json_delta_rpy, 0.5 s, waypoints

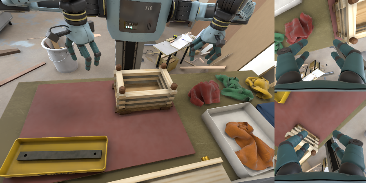R 374 -245 243, 0 0 -100, -75 -66 0, 59, tips 19 -38 131, 19 37 131, -19 38 131, -19 -38 131. L 362 241 242, 0 0 -100, -30 -96 0, 60, tips 18 38 131, 19 -38 131, -19 -38 131, -19 38 131. Base. Camera 790 -162 551, -62 20 -76, 17 98 12

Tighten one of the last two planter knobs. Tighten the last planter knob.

{"done": true}
